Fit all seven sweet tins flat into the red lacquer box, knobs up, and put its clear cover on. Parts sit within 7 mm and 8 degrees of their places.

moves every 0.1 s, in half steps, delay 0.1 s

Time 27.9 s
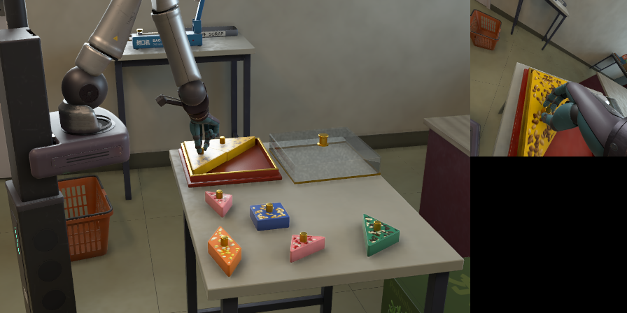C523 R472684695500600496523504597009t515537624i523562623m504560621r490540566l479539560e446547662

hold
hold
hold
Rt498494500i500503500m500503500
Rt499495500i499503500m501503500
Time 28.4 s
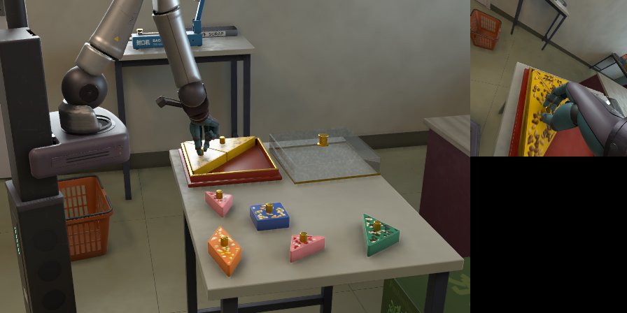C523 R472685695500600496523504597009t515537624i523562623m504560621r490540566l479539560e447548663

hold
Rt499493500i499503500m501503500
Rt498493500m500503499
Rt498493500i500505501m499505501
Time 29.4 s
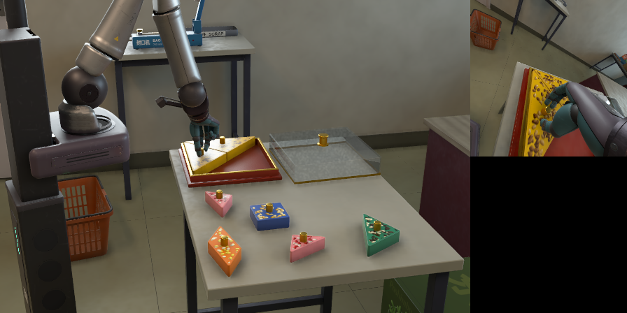C523 R472685695500600496523504597030t512525624i521571625m504570624r490540566l479539560e447548663

Rm500501501
R500498498t503499500i503499500m502500501
R500486498500508500500
R500474496502516500500
R501462494502526500500
R511460485502534500500
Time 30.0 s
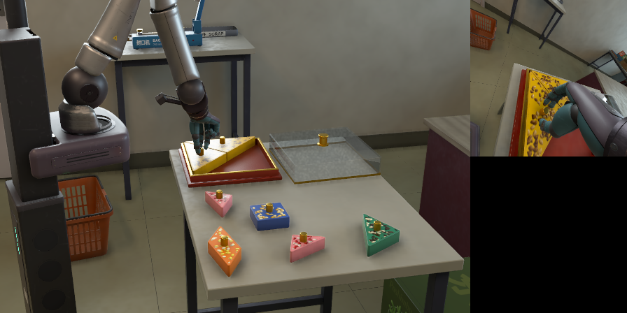C523 R473682695500600497528503596031t515524624i524570625m506570625r490540566l479539560e445546662

R531468469500538498500
R549480449500540498500
R569492429500540498500
R584502415502540498500
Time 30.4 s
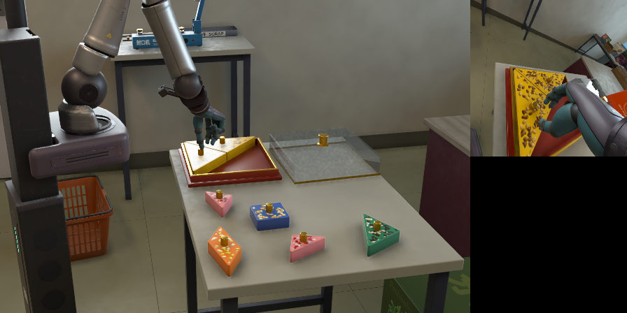C523 R479677689500600497549503587031t515524624i524570625m506570625r490540566l479539560e439542659

R591510407502540500500
R593516406500540498500
R591518407500540498500
R591520407500540498500
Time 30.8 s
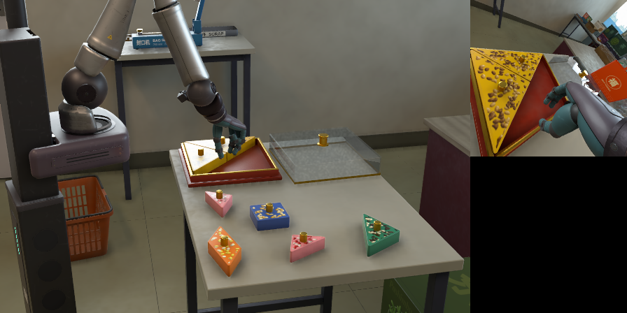C523 R495679673500600498569502572031t515524624i524570625m506570625r490540566l479539560e445545656

R591520405500540498500
R591520407500540498500
R591516407500540498500e547532471
R591512407500540498500
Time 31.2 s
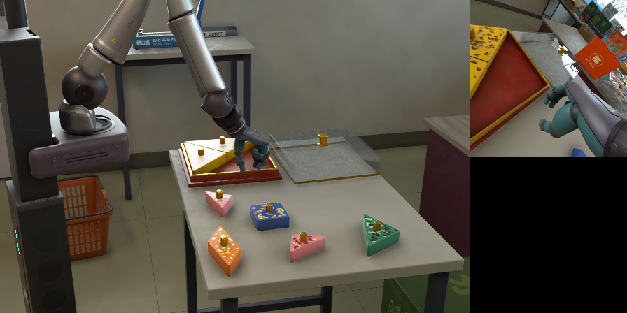C523 R511683657500600498585501553031t515524624i524570625m506570625r490540566l479539560e454550653

R591508407500540498500
R592506409502540498500
R592504409502540498500
R593500406500540498500
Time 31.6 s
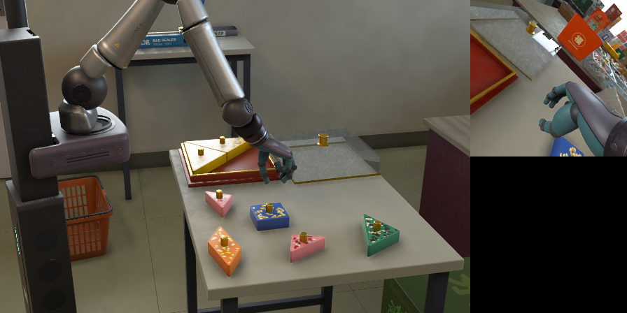C523 R528685641500600499595501531031t515524624i524570625m506570625r490540566l479539560e462556647

R591496407500540498500
R592492409500540498500
R592490409500540498500
R594488408500540498500
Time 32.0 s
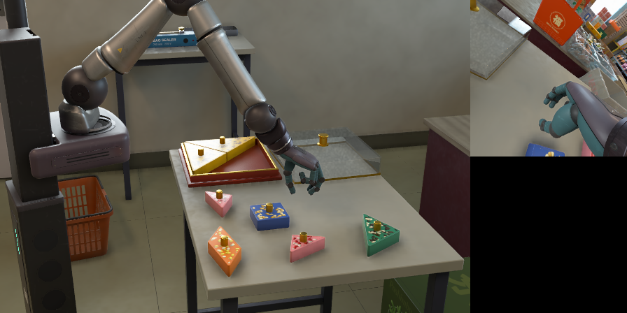C523 R545685625500600499600500507031t515524624i524570625m506570625r490540566l479539560e468562641

R594484408500540498500
R594484408500540498500
R592484411500540498500
R592486411502540500500e554606541
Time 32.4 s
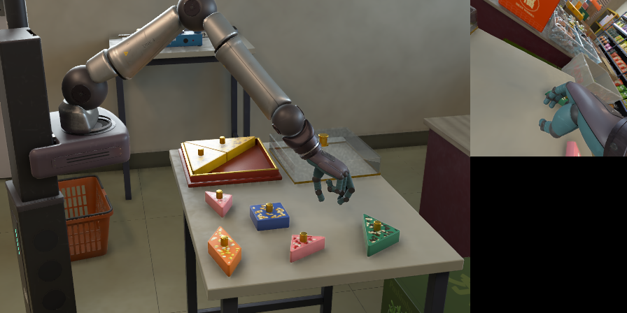C523 R562682608500600499599500483031t515524624i524570625m506570625r490540566l479539560e475572645

R588488413502542498500e553616525
R582492418500540498500
R570498433500538498500
R555502446500536498500
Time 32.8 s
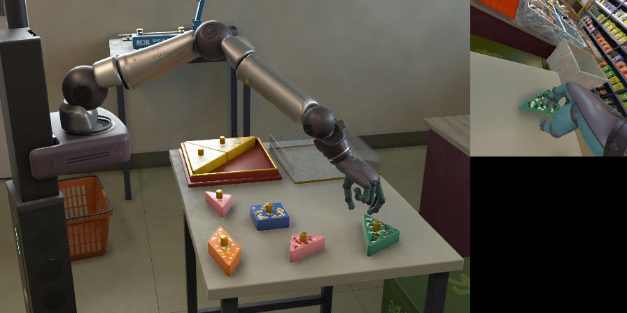C523 R577681593500600500591500460031t515524624i524570625m506570625r490540566l479539560e485591649

R535506466500528498500
R518506482500518498500
R505504491
R500500498
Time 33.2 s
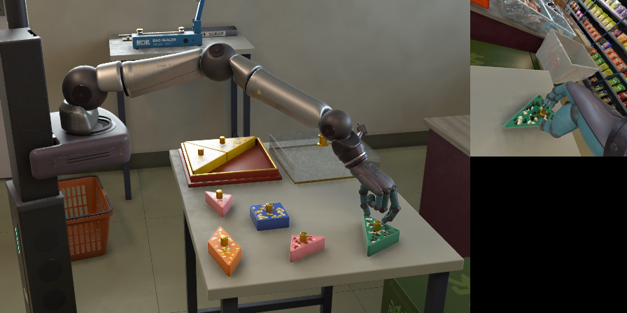C523 R584682587500600500584500446031t515524624i524570625m506570625r490540566l479539560e488605647

hold
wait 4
R496496502
hold
hold
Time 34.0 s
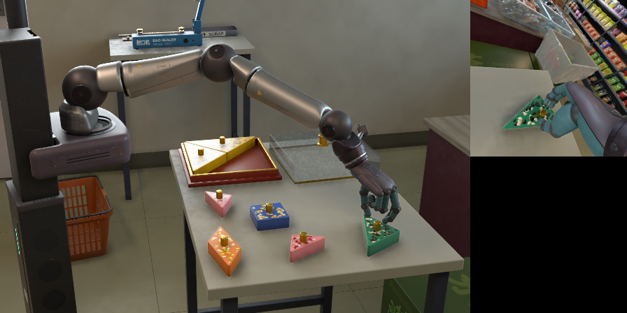C523 R584682587500600500584500446031t515524624i524570625m506570625r490540566l479539560e488605647

hold
R498510500
R496522500
R496530500
R496526500
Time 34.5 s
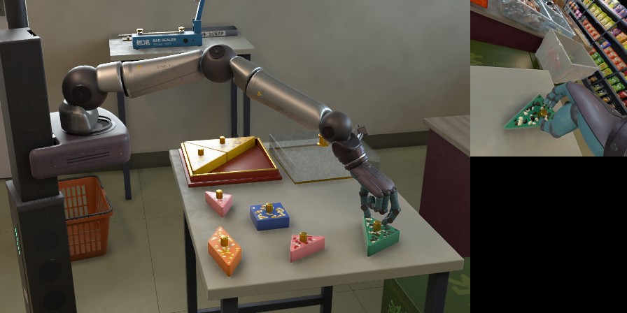C523 R584684587500600500584500446031t515524624i524570625m506570625r490540566l479539560e489606647

R498514500500500500500
hold
hold
hold
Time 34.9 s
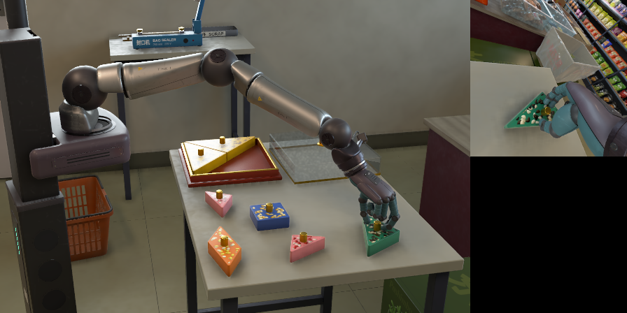C523 R584687587500600500584500446031t515524624i524570625m506570625r490540566l479539560e489608646

Rt500505501i498497500m498497501
Rt500508500i499494499m498494498
Rt500509500i499494499
Rt501511499i500494499m500494498
Rt502511498i499494498m500494497
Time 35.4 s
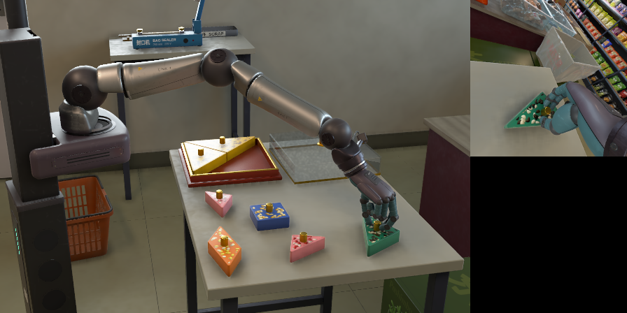C523 R584688587500600500584500446020t515530624i523565625m504565624r490540566l479539560e489608646

Rt502511497i499494498m500494497
Rt502512496i499494498m500494497
Rt501512497i500494498m500494497
Rt500512496
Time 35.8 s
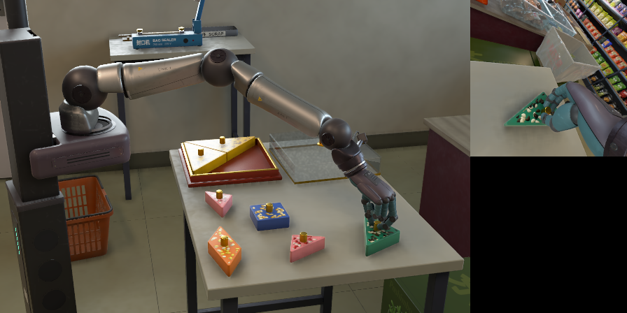C523 R584688587500600500584500446010t517537624i522563624m504561622r490540566l479539560e489608646

Rt499512496
Rt498513496
hold
hold
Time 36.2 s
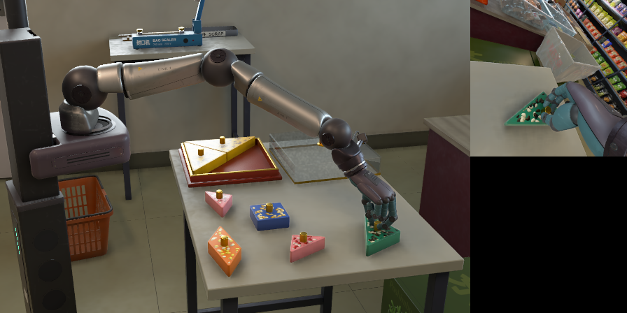C523 R584688587500600500584500446009t516538624i523563624m503561622r490540566l479539560e489608646

R496494502
R493488509500502500500
R480482526500506500500
R466478547500510500500
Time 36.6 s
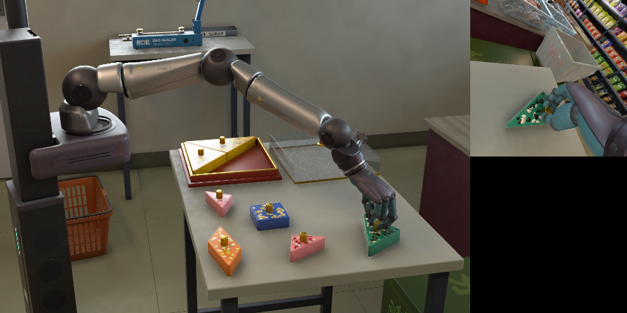C523 R584687587500600500584500445009t515538624i523563624m503561622r490540566l479539560e489607647

R447472574500512500500e478454599
R433470593500514500500e467448616
R426466606500514500500e456450625
R422466610500514502500e446454624
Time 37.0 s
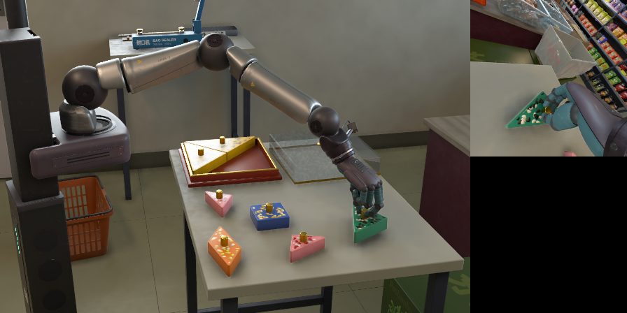C523 R576683598500600500580500440009t515538624i523562624m503561622r490540566l479539560e485600662

R422462610500514502500e437462621
R422460610502514502500e429468617
R422458610502514502500
R422458610500514502500
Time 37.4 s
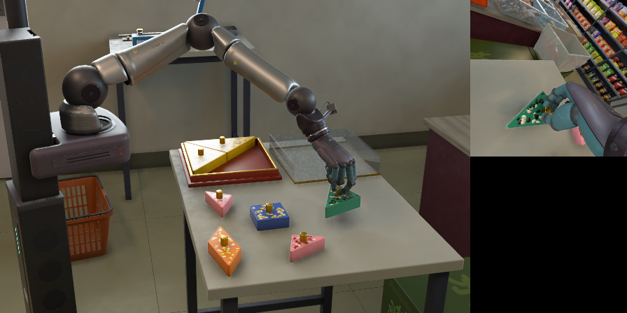C523 R563677618500600501574500433009t515538624i523562624m503561622r490540566l479539560e475592683

R422458610500514502500
R422462608500516502500
R422468608500516502500e403508594
R422476608500514502500e400518588
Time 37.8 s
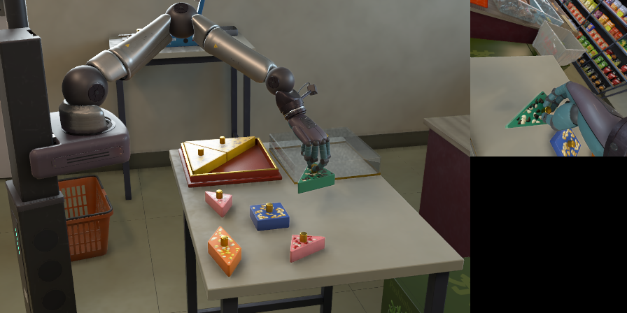C523 R549670637500600501568501427009t515538624i523562624m503561622r490540566l479539560e459588701

R424484610500514502500
R424492610500514502500
R424504608500514502500
R424514606500514502500e403540556
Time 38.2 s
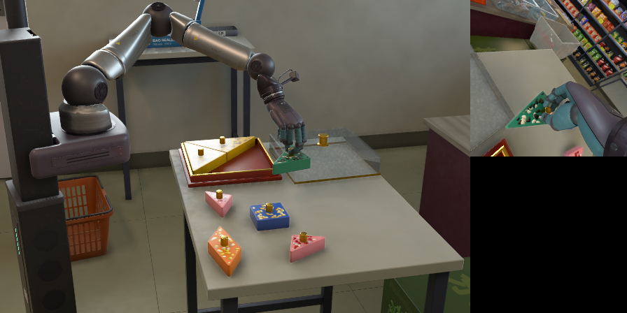C523 R535667657499600501562501421009t515538624i523562624m503561622r490540566l479539560e441591716

R428526604502514500500e406546549
R431534597502514500500e414548541
R442538582502514502500
R454536563500512502500
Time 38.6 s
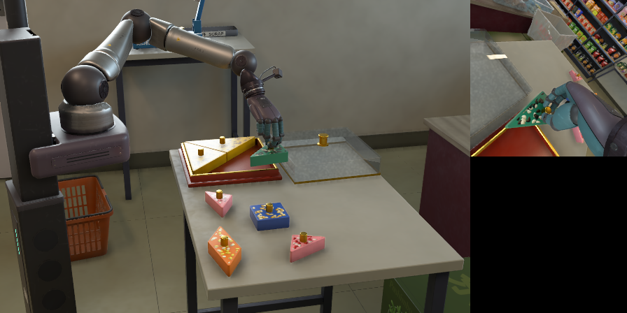C523 R522671676500600502554502416009t515538624i523562624m503561622r490540566l479539560e423599725

R470528541500510502500
R482518522
hold
hold
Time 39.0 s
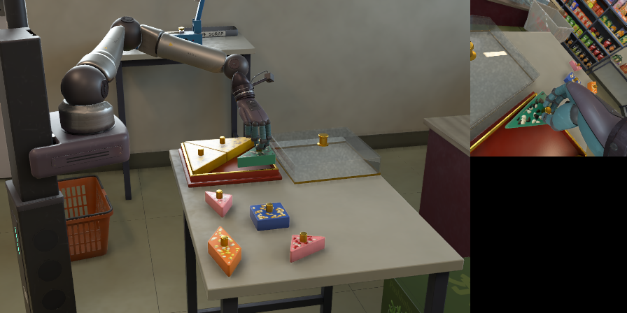C523 R516677685499600502549502413009t515538624i523562624m503561622r490540566l479539560e416604727

R500498498
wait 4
R502500496
hold
hold
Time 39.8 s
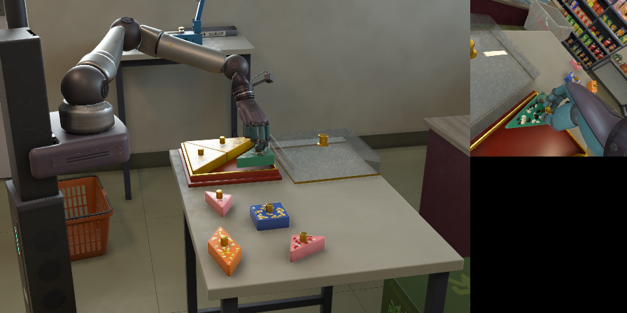C523 R516677685499600502549502413009t515538624i523562624m503561622r490540566l479539560e416604727

R500498496
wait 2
R498500498502502500500
R498504498502506500500
R498506498502508500500
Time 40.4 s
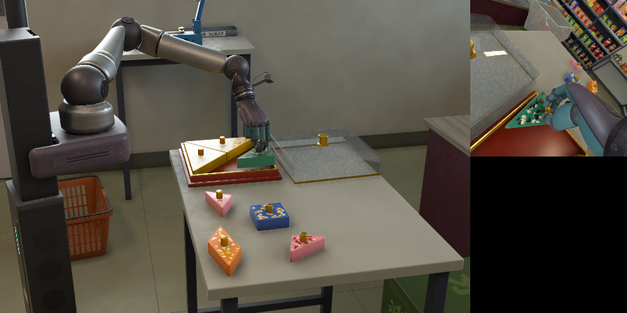C523 R516677685499600502549503413009t515538624i523562624m503561622r490540566l479539560e417604727

R500508498
R500510498502502500500
R500512498
R500512498
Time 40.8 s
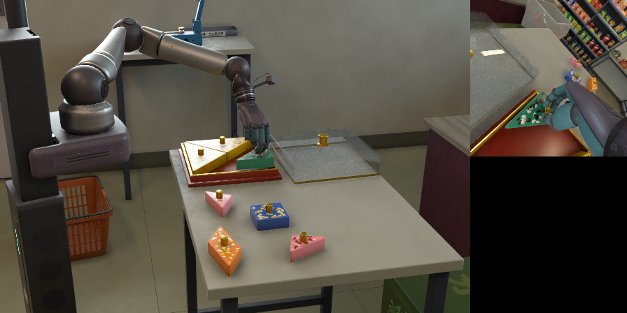C523 R516679685499600503546503411009t515538624i523562624m503561622r490540566l479539560e417605727

R500512498
R500510498
R500510496
R500510496
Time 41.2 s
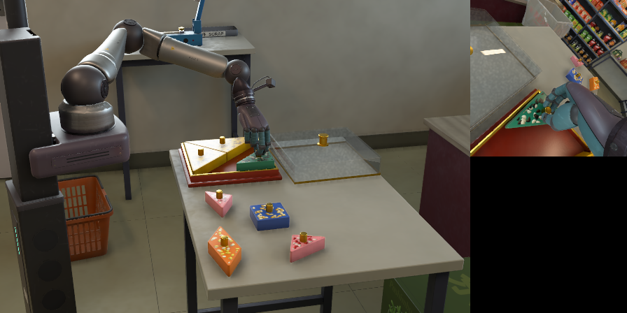C523 R516681685499600504546504411009t515538624i523562624m503561622r490540566l479539560e418606728

R502510496
R502510496
R502510496
R500508496
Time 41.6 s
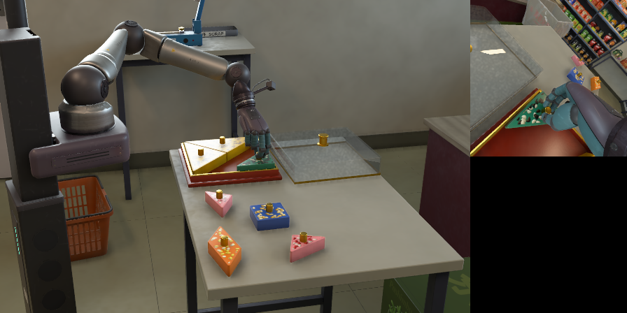C523 R516683685499600504546504411009t515538624i523562624m503561622r490540566l479539560e419607728

hold
hold
R500500498
hold
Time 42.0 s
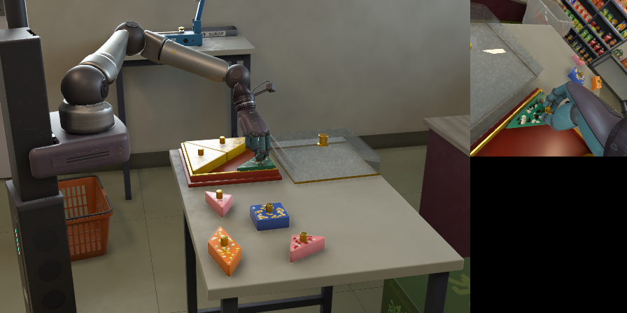C523 R516684685499600504546504411009t515538624i523562624m503561622r490540566l479539560e419607728

hold
hold
Rt498495500i500503500m500503500
Rt499495500i499503500
Rt500496499m501503499
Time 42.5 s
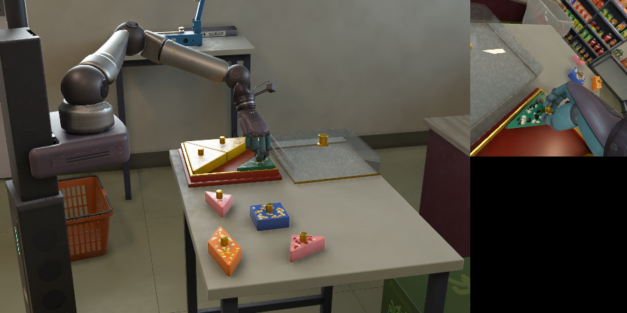C523 R516685685499600504546504411012t514536624i523564624m503562622r490540566l479539560e419607728

Rt500495499i499503499m501503499
Rt498493500i500504500m500504500
Rt497491500i500506501m500506502
Ri500503501m500504502
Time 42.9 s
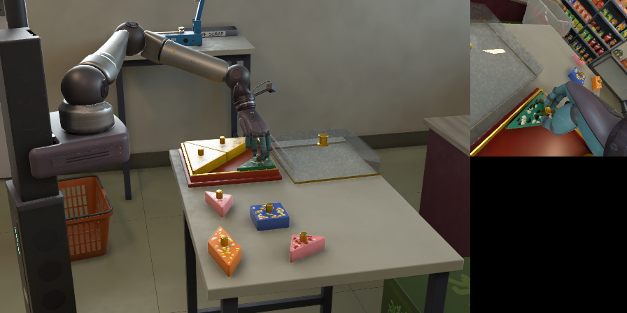C523 R516685685499600504546504411022t513530624i522568623m504567621r490540566l479539560e419607728

Ri499501501
Ri499500500m500500501
Ri499501500m500500501
Ri500501500m500500501
hold
Ri500500501m500501502
R500496496t504499501i503499501m502500502
R500486496500502500500t504503500i502501500m502501500e500502500
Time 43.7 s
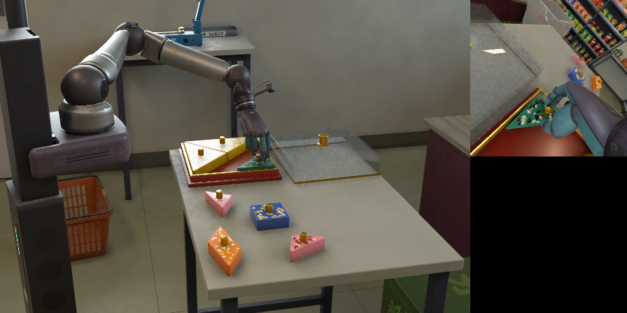C523 R516685685499600504546504411031t511524623i521571625m504570624r490540566l479539560e419607728

R499472494500504500500t503499501i502501500m502500500e496496500
R497452486500506500500i501500500e496486498
R493440473500508500500
R487442445500508502500
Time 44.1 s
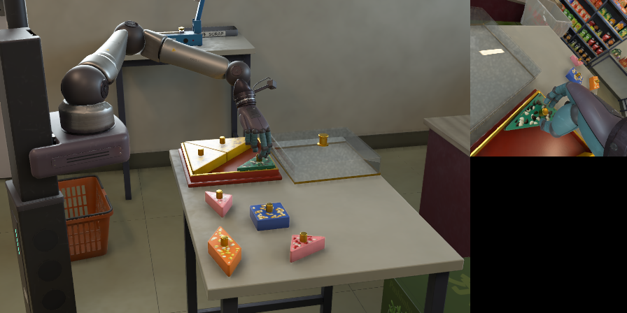C523 R516681684499600503544503410032t515524624i523572625m506571625r490540566l479539560e419607728

R482454417498508500500i500499500
R478472394498508500500
R476486382498510500500
R474500378500510500500e541480484
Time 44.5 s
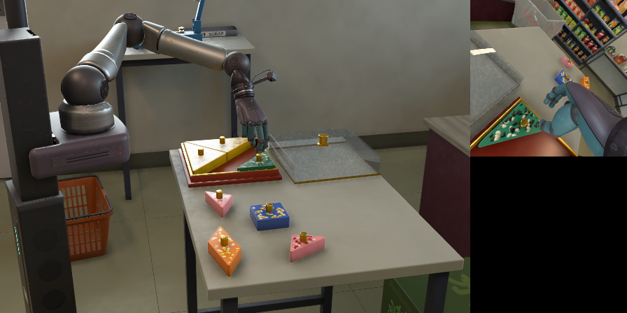C523 R514672672499600503539503408032t515523625i524570625m506571625r490540566l479539560e420600726

R474508376500510500500e548482481
R474514374498508500500e552486481
R474518374498508500500e562482474
R474520374498508500500e569482467
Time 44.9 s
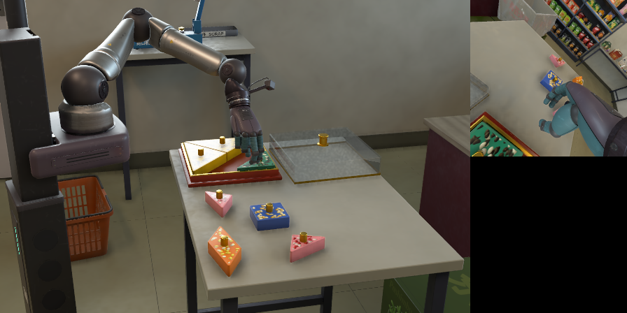C523 R510673651499600503534503406032t515523625i524570625m506571625r490540566l479539560e428596723

R474522376498510500500
R472520376498510500500
R472518376498510500500
R474516376500510498500
